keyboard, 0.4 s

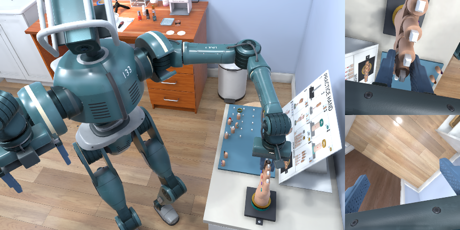R -366 546 389, 0 100 0, 81 0 59, 110. L 237 841 569, -1 100 0, -97 -1 26, 23. Base. Camera 1036, -7 70 71, 99 10 0

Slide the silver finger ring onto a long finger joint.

L> f3 z10
